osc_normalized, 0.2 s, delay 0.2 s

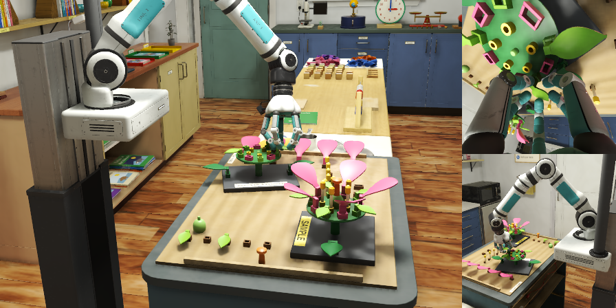R 551 122 124, 6 -39 -92, 100 1 6, 35, tips 0 -26 146, 22 -7 145, 15 20 147, -15 21 147, -22 -7 145. Base. Camera 770 -1396 634, -23 92 -33, 97 23 -3

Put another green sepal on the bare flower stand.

[-0.005, 0.000, -0.003, 0.000, 0.000, 0.000, 0.74, 0.000, 0.000, 0.000, 0.000, 0.000, 0.000, 0.000, 0.000, 0.000, 0.000, 0.000, 0.000, 0.000, 0.000, 0.000, 0.000, 0.000, 0.000]
